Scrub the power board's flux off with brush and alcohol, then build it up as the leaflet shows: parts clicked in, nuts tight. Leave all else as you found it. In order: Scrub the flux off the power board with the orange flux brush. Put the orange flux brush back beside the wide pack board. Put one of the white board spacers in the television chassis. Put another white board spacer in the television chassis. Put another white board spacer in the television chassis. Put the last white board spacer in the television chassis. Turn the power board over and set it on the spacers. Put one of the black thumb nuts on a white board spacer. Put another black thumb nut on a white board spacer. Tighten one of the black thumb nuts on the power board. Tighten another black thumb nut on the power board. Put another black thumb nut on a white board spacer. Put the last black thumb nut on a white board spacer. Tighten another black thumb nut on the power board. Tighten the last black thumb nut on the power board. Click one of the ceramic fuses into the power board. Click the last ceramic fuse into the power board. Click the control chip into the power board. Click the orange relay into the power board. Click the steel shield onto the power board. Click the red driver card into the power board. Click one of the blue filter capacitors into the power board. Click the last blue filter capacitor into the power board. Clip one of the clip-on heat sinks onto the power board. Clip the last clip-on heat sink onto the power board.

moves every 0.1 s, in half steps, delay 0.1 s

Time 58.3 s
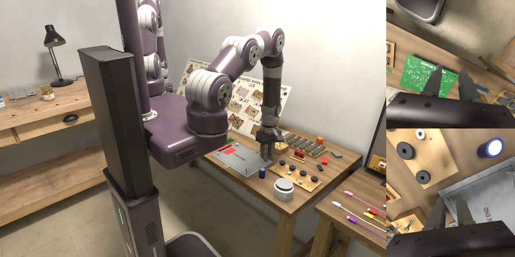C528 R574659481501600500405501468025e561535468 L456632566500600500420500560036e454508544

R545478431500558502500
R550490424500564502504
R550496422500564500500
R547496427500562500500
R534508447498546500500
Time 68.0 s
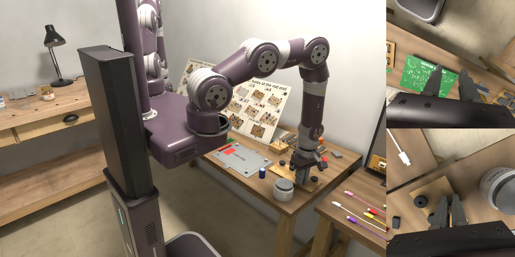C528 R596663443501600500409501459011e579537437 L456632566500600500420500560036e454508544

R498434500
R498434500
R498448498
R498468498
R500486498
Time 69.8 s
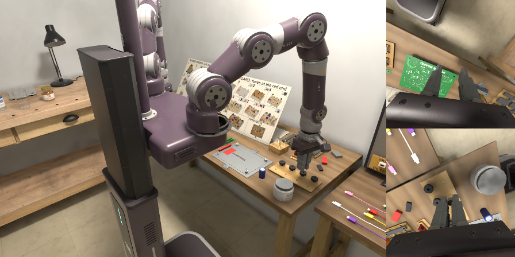C528 R593648444500600500409500459011e570524438 L454631566499600500420499560036e448508546

R489492504498500498500 B472539502
B468545503
B465549503
B464551503
B466549503
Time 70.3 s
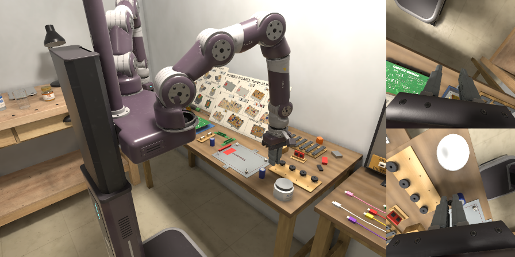C528 R565647455501600500409501458011e541524449 L424632575500600500419500559036e419508555

B468546502
B472539502
B478531502
B485521501
B493510500
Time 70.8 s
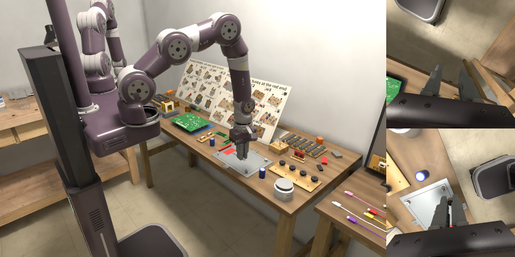C528 R539647464501600500409501458011e518524457 L397632584500600500419501558036e395508562

hold
hold
hold
hold
hold
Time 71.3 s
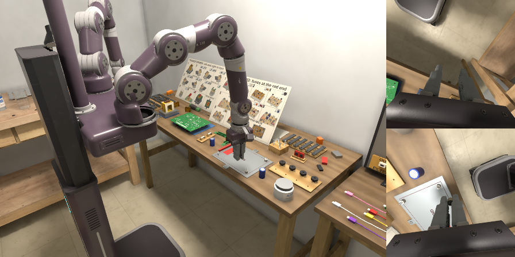C528 R539648464500600500409500458011e518524457 L397632584500600500419500559036e395508563

hold
hold
hold
R495482507
R488468520
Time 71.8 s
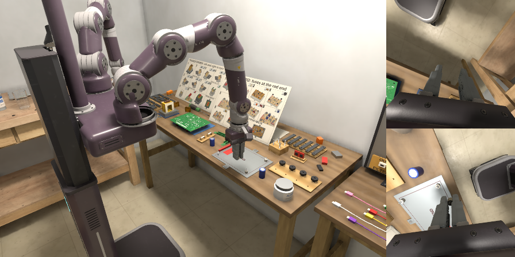C528 R538646465501600500409501458011e517523457 L397632584500600500419500559036e395508563

R476480546500502500500
R463500571
R459510582500502500500
R459510584502504500500
R457510584
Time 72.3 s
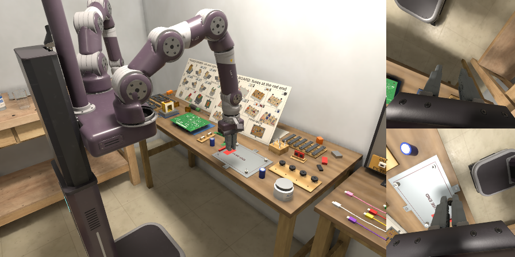C528 R530645481501600499409500459011e510522472 L397632584500600500419500559036e395508563

R457514580502502502500
R466530565
R478546547502502500500
R488550524
R497544506
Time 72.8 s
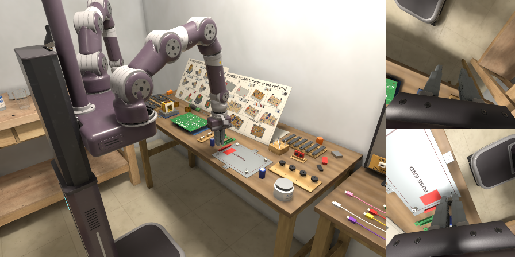C528 R521653499500600499408500461011e505531484 L396632584500600500419500559036e395508563

R500526498
hold
hold
hold
R498500498
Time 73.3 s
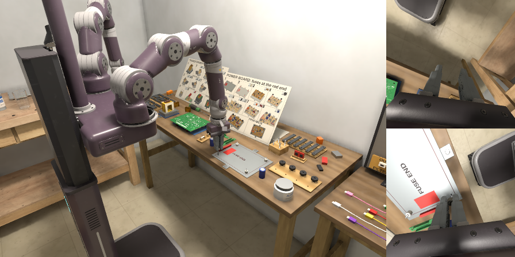C528 R521658499500600500408500461011e506535485 L396632584500600500419500559036e395508563

R498504500502500500500
R498506502
R498508500
R498510500
R498510498
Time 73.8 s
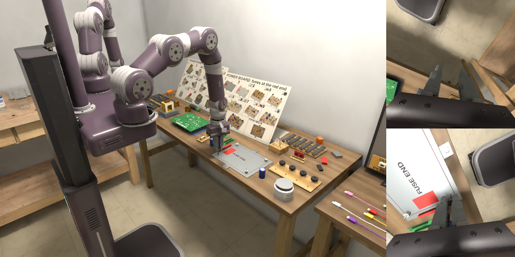C528 R521660500500600500408500461011e506537485 L396632584500600500419500559036e395508563

R498510498
R500510498
R500510498
R498510498
R498510498
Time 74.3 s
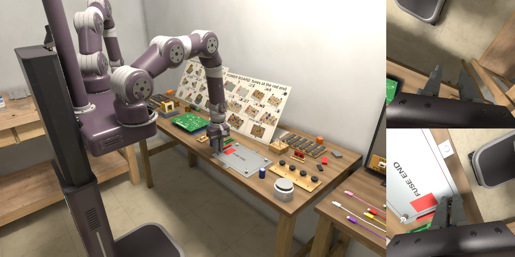C528 R521663500500600500408500461011e507539486 L396632584500600500419500559036e395508563

R500510498
R498510498
R498510498
R498508498
hold
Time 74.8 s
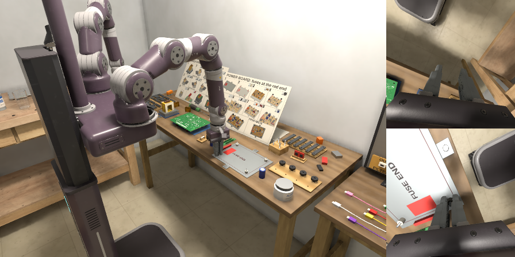C528 R521666500500600500408500461011e507542486 L396632584500600500419500559036e395508563

hold
R498500498500500500511 L520492481500492500500
R498494498 L543486465500482500496
R500472498 L563480452500476500500
R502444500502506500504 L576478440500470500497
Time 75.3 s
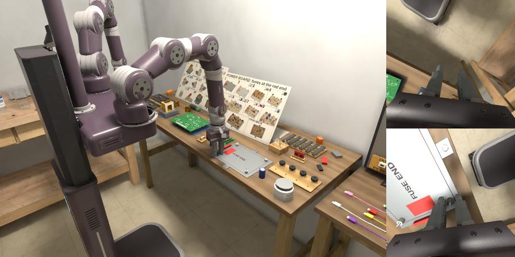C528 R521664500500600500408500461022e506540486 L405629578500600500413500549032e401505559

R503428509502530500500 L581476435500468500500
R505424517500556500505 L583476435500468498497
R508436526498570500500 L582476437500468498500
R507450528498576502505 L578478439498470498500
R507458528500578502500 L564482448498474498500
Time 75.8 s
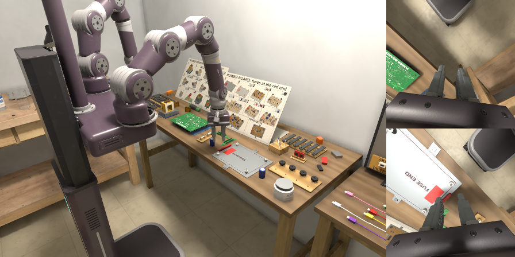C528 R522646505501600500401501511036e502526485 L426623561499600501402499521026e416499545

R506460525500578500505 L547486462498480498500
R507458528500576500500 L524490478
R507458528500574500503 L508496491
R504468521500562500500
R503476515500546500500
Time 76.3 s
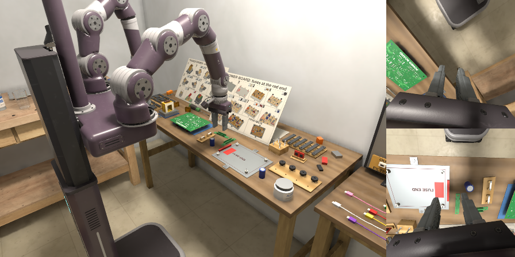C528 R524636512501600500431500572044e498520485 L433622556500600500401500512026e420498541

R501486508500524500500
hold
hold
hold
L500500500
L509506506505498497500
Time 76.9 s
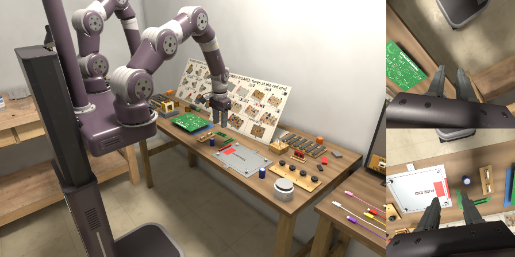C528 R524634514500600500439500579044e498519485 L433622556500600500401500512026e420498541

L526516515510496492500
L544528526515496486500
R500498498 L561538535520494481500
L578546540525494474500
L592550541528492466500
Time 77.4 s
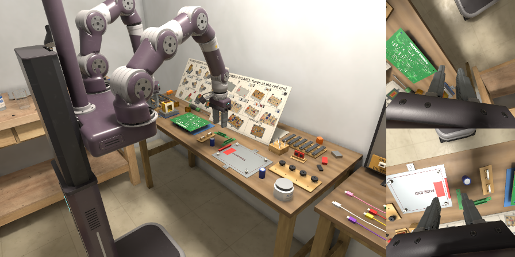C528 R524634514501600500439500579044e498519485 L447631564514598515401513508026e428507545

L599550536529492461500
L603548528530492455500
L601542516531492449500
L591532502530492442500
L577522489525494439500
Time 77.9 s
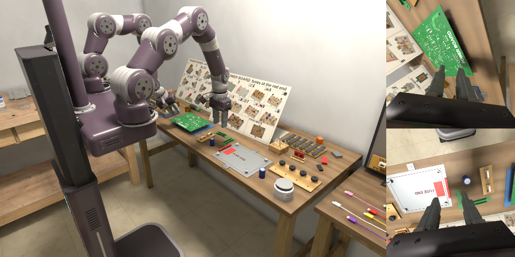C528 R524634514501600500439500579044e498519485 L474644571550576542414551509026e442531545

L556512481521492437500
Re504502501 L530504479516488434500e509610473
L503496482508486432500
L478490486502482433500
L459486489499482435500
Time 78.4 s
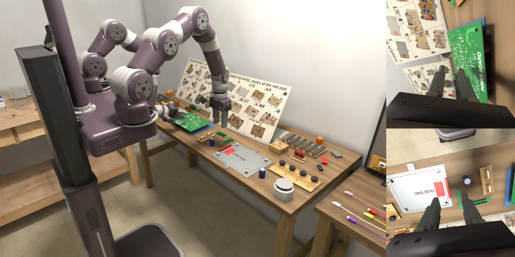C528 R524634514500600500439500579044e498519485 L481645567576533556456590507026e444559539

L451482491496484440500
L446482493495486448500
L453484492497490459500
L463486493499494469500
L477490494499498482500
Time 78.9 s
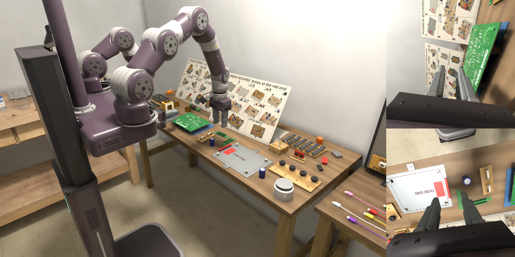C528 R524634514500600500439500579044e498519485 L469641565577502564497600500026e438574537

hold
hold
hold
Re502502500 L500522498500500500496e488520490
Re504502501 L501546496500500500493e478542484
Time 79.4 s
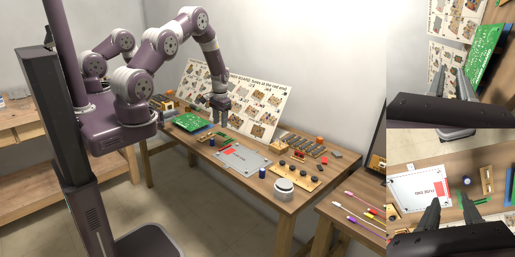C528 R524634514500600500439500579044e498519485 L468643565577500564500600500022e437577536

Re504500501 L501558494500502500500e478554486
Re501500504 L503562494e476556486
L505558497498502500500
L510550502
L519532509500502502500
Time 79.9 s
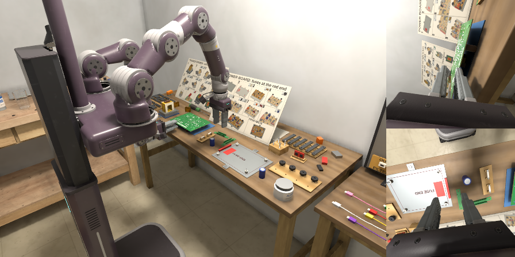C528 R524634514500600500439500579044e498519485 L470659564578499563501600500019e432592533

L527514519500502502497
L528502523
L525500521
L514500511
hold
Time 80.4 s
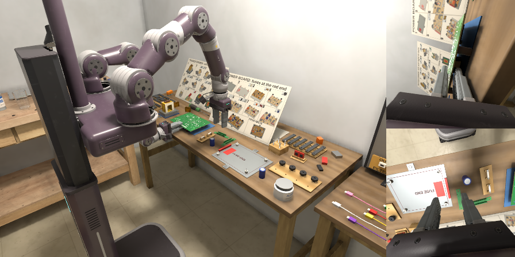C528 R524634514500600500439500579044e498519485 L476661569578499562501600500016e433593535

L500498498
hold
hold
L498498500500500500484
hold
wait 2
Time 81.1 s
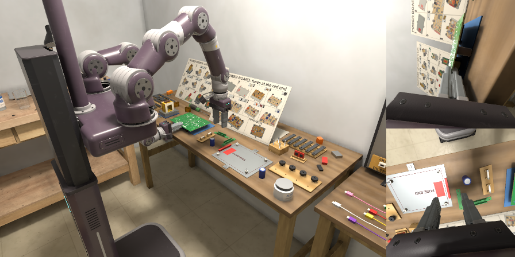C528 R524634514500600500439500579044e498519485 L477661570578500562500600500001e433593535

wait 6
L498474498
L498452500
L500438500
L504426503
L511418508
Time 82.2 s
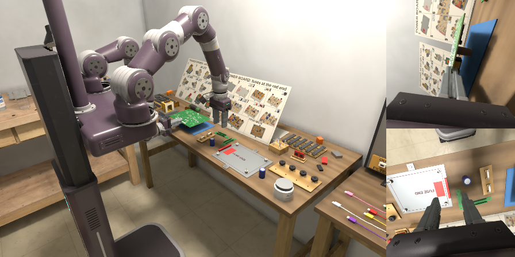C528 R524634514500600500439500579044e498519485 L476651570578501562499600499001e435580537

L514414511
Re500502500 L516412513e516420513
Re498502500 L514414513e514422513
L512424510
L509442508506500501500
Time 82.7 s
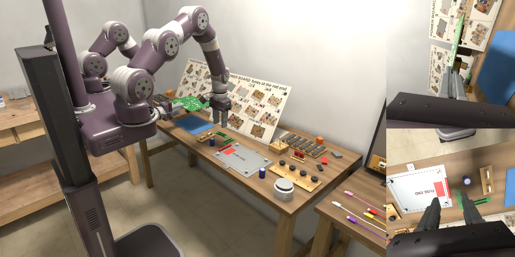C528 R524634514500600500439500579044e498519485 L480629572578501562499600499001e438558539

L505468505529500519500
L502488502554500538500
L500496500565500548500
L500496498566500550500
L498496498564502550500
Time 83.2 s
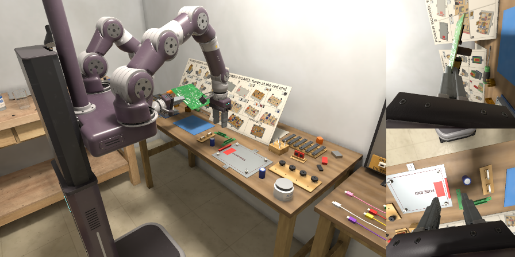C528 R524634514500600500439500579044e498519485 L481623573578500562466584543001e438555539

L498496498564500552500
L498498498562500550500
L498498498562500550500
L498498500564500550500
L498498498564500552500
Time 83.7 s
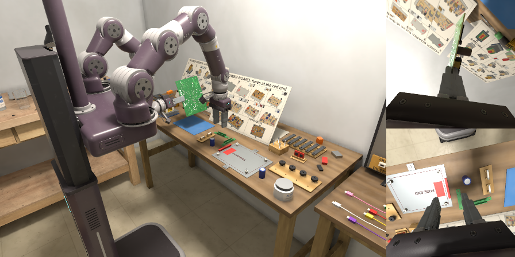C528 R524634514500600500439500579044e498519485 L481623573578500562441529575001e438555540

L498498498564500552500
L498496498564500550500
L498496500564500550500
L500496500562500550500
L500496498562500550500
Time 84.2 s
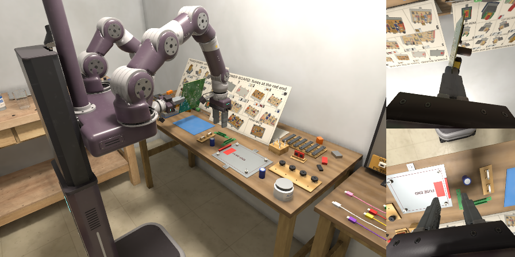C528 R524634514500600500439500579044e498519485 L481623573578500562446452569001e439555540

L498498498564500550500
L498498500564500550500e494502497
L498496500564500550500
L498496498564500550500
L499500494559500547500
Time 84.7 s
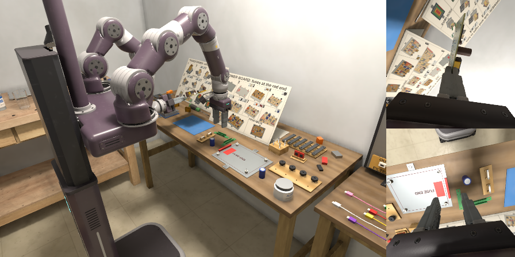C528 R524634514500600500439500579044e498519485 L481623574578500562483404522001e438555539

L505512481536504529500
L511526461513508508500
L518540444504512499500
L522548435500516498500
L522552431500518498500
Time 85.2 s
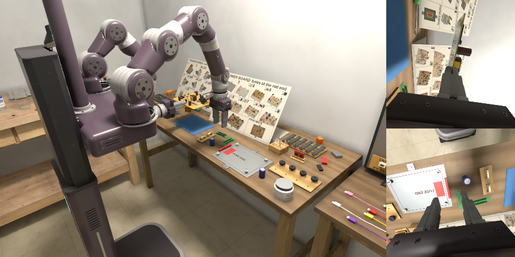C528 R524634514501600500439500579044e498519485 L485631564582500557500400500001e442564533

L523552429500518498500
L522552431500516500500
L520550432500516500500
L516540444500514500500
L512530457500510500500
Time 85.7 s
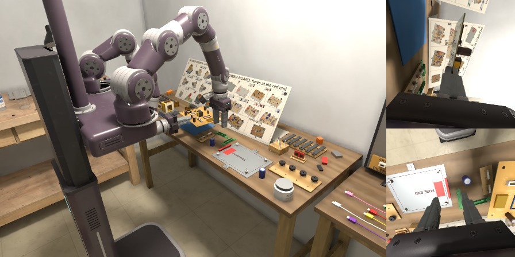C528 R524634514500600500439500579044e498519485 L491646546590499544500400499001e444579522

L506516477500506498500
hold
hold
hold
R487500518500504500500 L498496500500500500500
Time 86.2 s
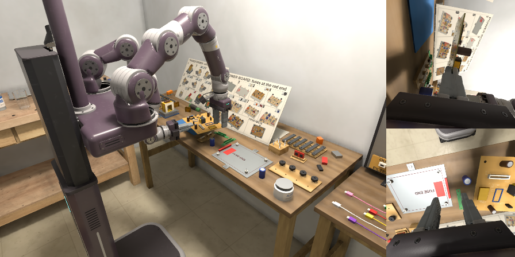C528 R524634514500600500439500579044e498519485 L492649542592499540499400500001e444581520

R474504542500508500500
R463506562500512500500
R456506576502512500500
R454506579502514500500
R451506581502514500500
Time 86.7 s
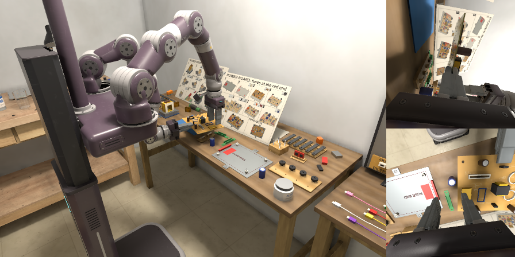C528 R516636529500600500447500585044e491525495 L492649542592500540500400500001e444581520

R451506583502514500500
R455510579504514501500
R465520561504510501500 L500498498
R475530538502506500500
R486532520
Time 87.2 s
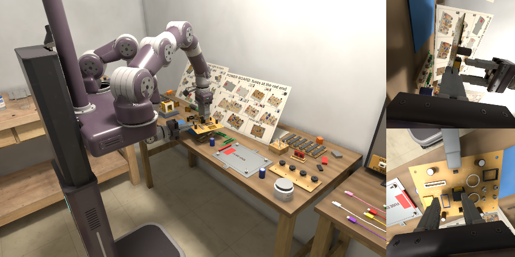C528 R505640548500600500457500590044e484535504 L492649542592500540500400500001e444581520

R495530505
R500518498
hold
hold
hold
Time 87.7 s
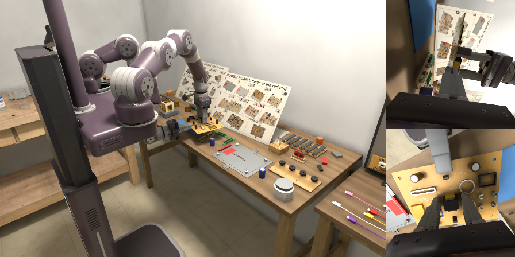C528 R504646550500600501457499590044e484539505 L492649542592500540500400500001e444581520

hold
R498498500500500500460
R498498500500500500460
R498500498500500500473
hold
hold
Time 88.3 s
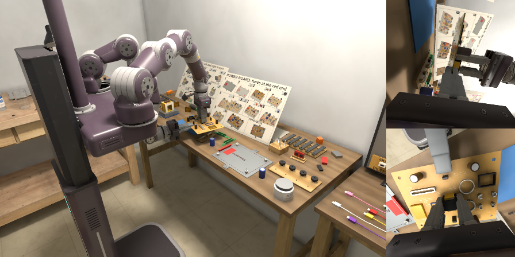C528 R504646550499600501457499590028e484539505 L492649542592500540500400500001e444581520

hold
L498496500502500500515
hold
L498498498
hold
L489498494
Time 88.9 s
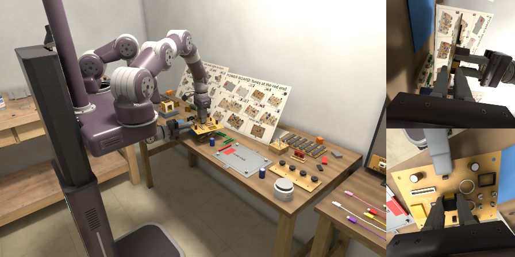C528 R504646550499600501457499590028e484540505 L492649542592500540500400499016e444581520

L470498485
L450496483
L439490489
R500482498 L433480509
R500458498 L433470537
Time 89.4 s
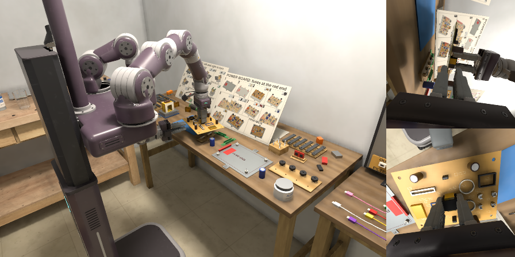C528 R504645550499600501457499590028e484538505 L479647541592500540501400499016e441580521

R506448487 L433462555
R520452469500496500500 L433460559
R533468451500494500500e511474486 L440462552e412474617
R541486440498494500500e528474470 L453468538e420478587
R544494437500494500500e533480471 L472484532498500500500
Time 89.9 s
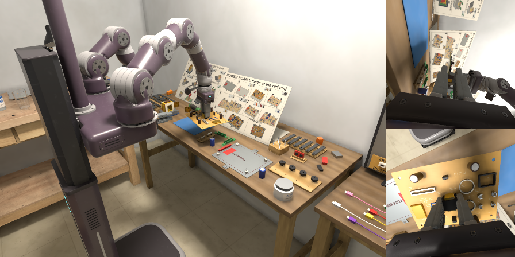C528 R511635541500600501454499589028e487528498 L463638555591501541501400500016e422573550

R544496435500492500500e533482471 L492504535491496505500
R544498435500492500500e532488471 L499520540486494512500
R546496437500494500500e532490471 L498524544483492515500
R544496437498494500500e532490469 L495526550481488515500
R542498436498494498500 L490530557479486517500
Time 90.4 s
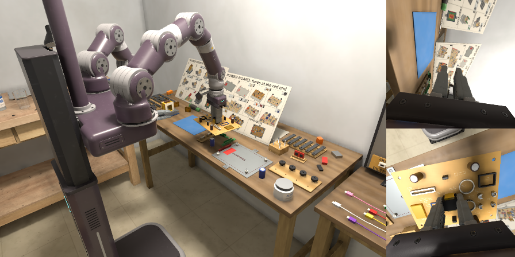C528 R523635524499600501448499585028e496524489 L461642567588515545510401513016e418568557

R543498439500494498500 L485532564474482520500
R543496439500494500500 L475532571470478521500
R544496437498494500500 L462530575466472522500
R544498437498494500500 L450526578460466521500
R543498439500494500500 L436522574456460521500
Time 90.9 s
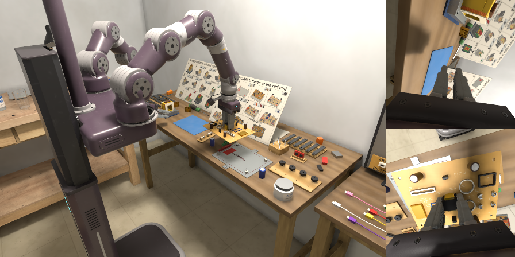C528 R537636505500600501442499582028e505522480 L452652590568549555520416550016e414557564

R543496439500496498500 L423516570454454520500
R541506440498496498500 L410506559452448520500
R536526445498496500500 L401496543450444518500
R525550460500496500500 L398486527451440514500
R511568482 L401478511453438512500
